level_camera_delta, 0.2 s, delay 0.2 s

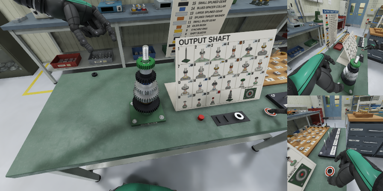R 540 376 241, -1 79 61, 100 0 2, 34, tips 15 13 124, 15 80 125, 6 43 74, -10 40 66, -21 39 60. L -123 130 323, 50 79 -37, -59 -1 -81, 47, tips 15 -4 124, 15 -89 125, 7 -44 75, -10 -40 66, -22 -39 59. Base. Camera 431, -2 75 66, 100 3 0

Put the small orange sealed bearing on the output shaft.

R508507500501465500501t500500500i500501500m500500500r500500500l500500500 L500500500500500500499t500500500i500500500m500500500r500500500l500500500 B500500500
